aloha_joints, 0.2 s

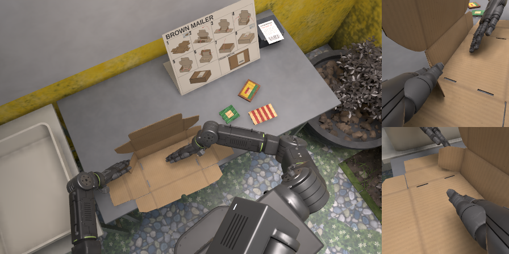R joints 18 35 -43 97 69 -61 13, 392 -67 810, -52 40 -76, 80 54 -26, 25, tips 47 87 62, 22 120 82, 4 129 85, -13 122 82, -35 103 71. L joints 44 35 -55 67 92 -71 -29, 493 165 826, -49 -15 -86, -56 81 19, 25, tips 46 -87 62, 21 -121 81, 4 -129 86, -15 -122 82, -34 -104 70. Torso joints 780. Base. Camera 145 100 2050, 28 -22 -93, -62 -78 0
[0.761, 0.607, -0.958, 1.162, 1.607, -1.237, -0.513, 0.31, 0.046, -0.087, 0.062, 0.021, -0.121, 0.081, 0.004, -0.129, 0.086, -0.015, -0.122, 0.082, -0.034, -0.104, 0.070, 0.321, 0.603, -0.750, 1.692, 1.212, -1.065, 0.231, 0.31, 0.047, 0.087, 0.062, 0.022, 0.120, 0.082, 0.004, 0.129, 0.085, -0.013, 0.122, 0.082, -0.035, 0.103, 0.071, 0.780, 0.000, 0.000, 0.000]

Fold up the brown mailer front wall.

[0.745, 0.592, -0.965, 1.232, 1.588, -1.219, -0.614, 0.30, 0.047, -0.087, 0.063, 0.022, -0.121, 0.081, 0.004, -0.129, 0.086, -0.015, -0.122, 0.082, -0.034, -0.105, 0.071, 0.341, 0.583, -0.761, 1.635, 1.240, -1.109, 0.240, 0.31, 0.047, 0.087, 0.062, 0.022, 0.120, 0.082, 0.004, 0.129, 0.085, -0.030, 0.117, 0.085, -0.040, 0.098, 0.076, 0.779, 0.000, 0.000, 0.000]
